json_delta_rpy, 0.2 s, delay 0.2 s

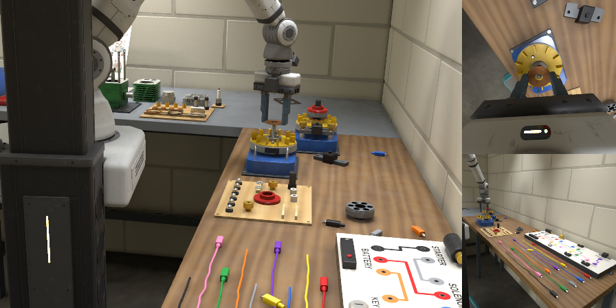R 338 -439 120, 0 0 -100, -46 -89 0, 45. Base. Camera -1195 -299 473, 96 -2 -28, -1 -100 4

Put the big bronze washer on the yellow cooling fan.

{"arm": {"position": {"x": 0.1, "y": -0.2, "z": -5.0}, "grip": 0.34}}
